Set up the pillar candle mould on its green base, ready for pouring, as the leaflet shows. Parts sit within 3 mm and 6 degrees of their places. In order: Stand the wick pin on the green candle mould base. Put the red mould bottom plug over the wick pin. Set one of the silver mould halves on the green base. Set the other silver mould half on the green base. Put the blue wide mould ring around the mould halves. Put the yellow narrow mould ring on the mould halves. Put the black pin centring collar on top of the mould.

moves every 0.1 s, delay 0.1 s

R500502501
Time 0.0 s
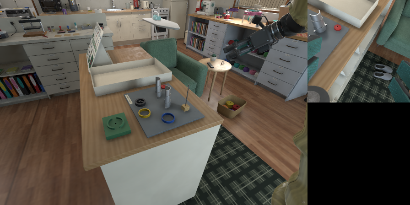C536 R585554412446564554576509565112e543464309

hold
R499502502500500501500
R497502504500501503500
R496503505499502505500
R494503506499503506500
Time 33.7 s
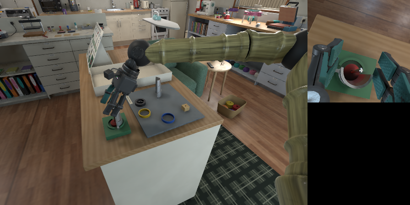C536 R457589362446581478461499592061e607537360

hold
R501493502
R505485504500500499505
R515481512501501497500
R524482522502503495500
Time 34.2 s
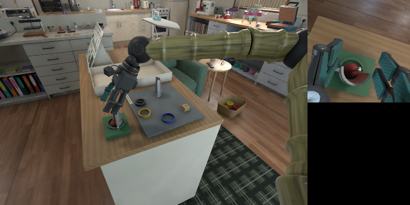C536 R459584363447582478461499592066e608535358

R530486533503504492500
R531493541504505489500
R531496545504506487500
R532497545504506486500
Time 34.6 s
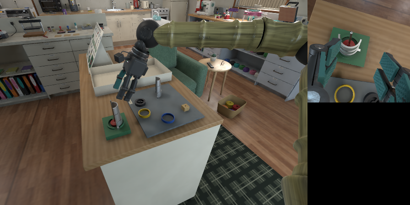C536 R472579378456589486467499594066e611530354

R533496545504506486500
R533496545504507487500
R532496545503506486500
R532496545503506486500
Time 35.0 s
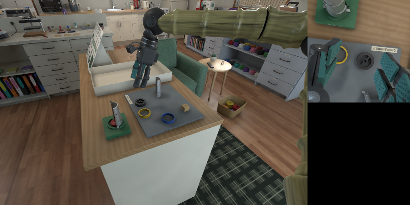C536 R487576397473596494476500597066e609525353

R532496546503506486500
R531497544503506486500
R528500539502506488500
R524505533502504490500
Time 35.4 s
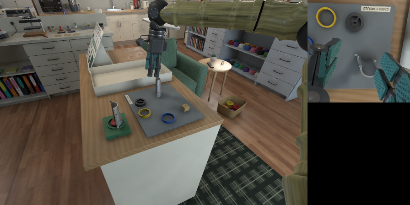C536 R501574416492600498485501599066e603521354

R515514522501502494500
R506522511501501497500
R502519505
R500511502
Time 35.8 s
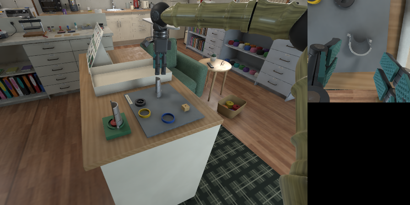C536 R506580423499600499488501599066e602523355

R500505501
hold
R500502502
hold
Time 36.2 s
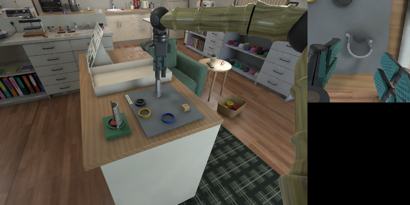C536 R506581423500600500488500599066e602523356

R500503502500500500493
R501507502
R503513501
R505521501500499500500
R506527502
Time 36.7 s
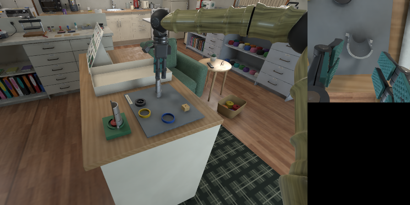C536 R507585423500600500488500599059e603525356

R505525502
R502519501
R500512501
R500507501
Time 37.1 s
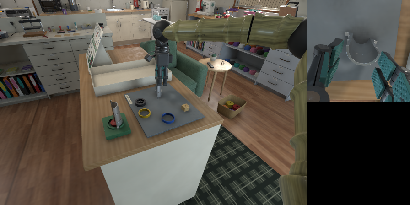C536 R509594423500600500487500599059e605528357

hold
hold
R500501502499500500476
hold
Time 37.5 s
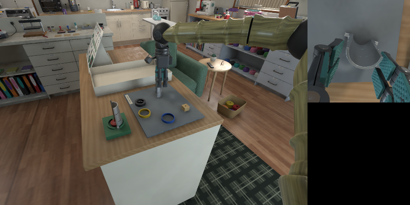C536 R509595423500600500487500599058e605528357

R500502502
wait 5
R500503502
hold
hold
R501494502
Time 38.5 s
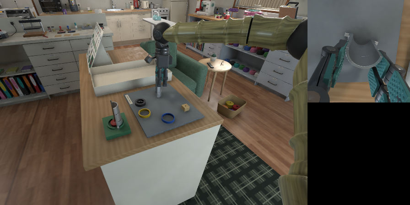C536 R509595423500600500487500599045e605528357

R499484500
R491473492500505500500
R481468484501512500500
R471472475500522500500
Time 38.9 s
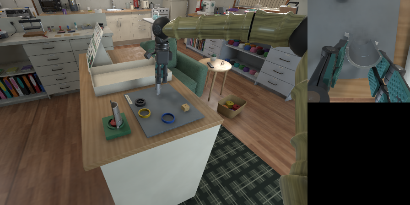C536 R507586420500600500493500600045e603522355

R465478468499530500500
R463483465499533500500
R463483465500535500500
R463483465500536500500
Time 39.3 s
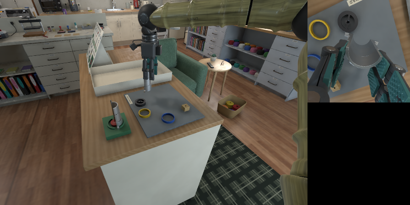C536 R492576406500600500538500593045e594509351

R463482465500537501500
R463482465499537501500
R463482465499536501500
R463483465500536501500
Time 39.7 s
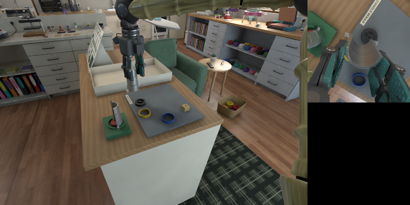C536 R475568389500600500582500558045e581495344

R463483465500536500500
R463482465499537500500
R464482465499537501500
R467485466500538501500
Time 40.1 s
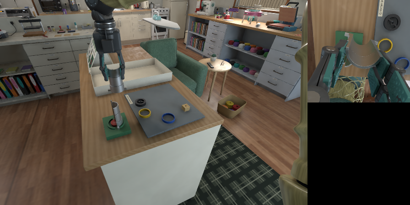C536 R459560373501600500600499505045e566480332

R472490468500539500500
R479499473500539501500e483481475
R489510480500538501500e496500501
R502524489500539502500e500510514
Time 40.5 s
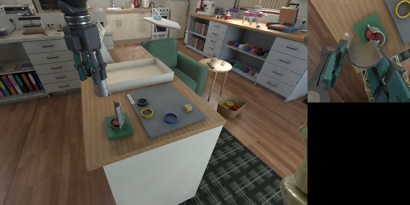C537 R450558358502600501585499448045e566474324

R513534493500538502500e492506508
R522540496500532502500e478498499
R524543501500525502500
R515542507500515500500
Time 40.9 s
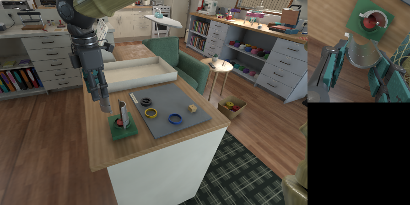C537 R457574354500600500548500412045e574476325

R507536509500507499500
R499524507
R496515504
hold
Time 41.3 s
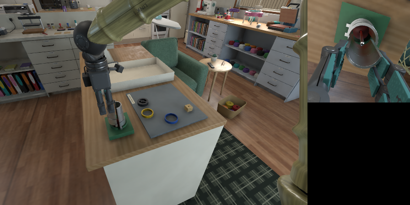C537 R456587357500600500538500408045e563478330

hold
hold
hold
hold
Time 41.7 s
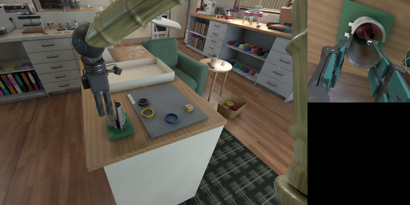C537 R457588357501600500539500408045e565478329

hold
hold
R512496498
R508498500
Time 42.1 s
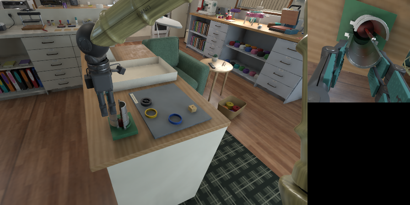C537 R461587355500600500539500408045e573477326

R504500502
R501501502
hold
hold
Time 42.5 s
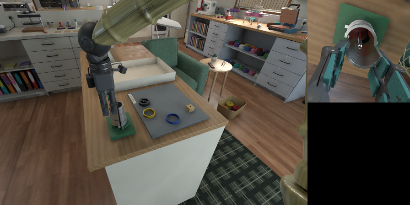C537 R461587356500600500539500408045e570477327

hold
hold
hold
hold
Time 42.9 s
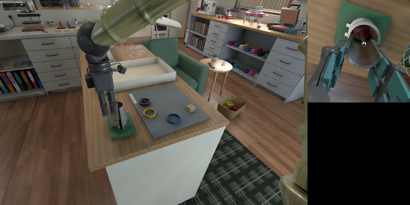C537 R461587355501600500539500408045e573477326

hold
hold
hold
hold
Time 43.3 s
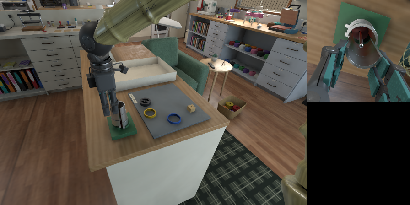C537 R462586355500600500539500408045e574477326

hold
hold
R501501503
R501501503
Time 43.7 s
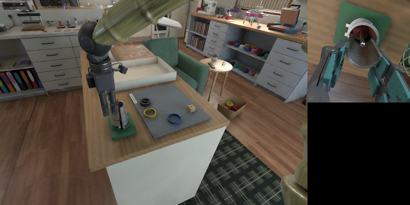C537 R462587355501600500539500408045e575477325

R500502503
R498503503
R498503503
hold
